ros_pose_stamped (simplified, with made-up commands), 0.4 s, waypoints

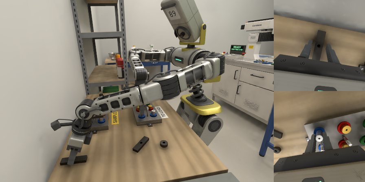R 362 104 64, 0 0 -100, 0 -100 0, 21. L 679 333 26, 39 -1 -92, -5 -100 0, 43. Base. Camera 494 814 440, -14 -93 -33, -99 17 -4
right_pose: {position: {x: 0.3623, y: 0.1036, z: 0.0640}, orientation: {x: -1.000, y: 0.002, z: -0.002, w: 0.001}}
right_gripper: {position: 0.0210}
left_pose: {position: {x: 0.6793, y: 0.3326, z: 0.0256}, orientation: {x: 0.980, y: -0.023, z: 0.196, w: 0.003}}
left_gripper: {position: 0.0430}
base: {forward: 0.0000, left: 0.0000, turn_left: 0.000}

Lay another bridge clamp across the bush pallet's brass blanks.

right_pose: {position: {x: 0.3621, y: 0.1033, z: 0.0554}, orientation: {x: -1.000, y: 0.002, z: -0.003, w: 0.001}}
right_gripper: {position: 0.0000}
left_pose: {position: {x: 0.6794, y: 0.3323, z: 0.0184}, orientation: {x: 0.980, y: -0.023, z: 0.197, w: 0.003}}
base: {forward: -0.0001, left: 0.0000, turn_left: 0.000}
